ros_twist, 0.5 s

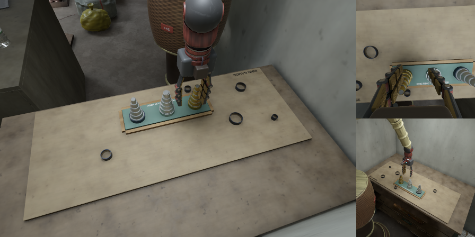R 498 280 136, 1 -1 -100, 73 -68 1, 65. Camera 887 446 635, -50 -27 -83, -51 86 3

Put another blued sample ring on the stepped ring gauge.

twist: {linear: {x: -0.118, y: 0.197, z: -0.079}, angular: {x: 0.00, y: 0.00, z: 0.00}}
gripper: {position: 0.065}
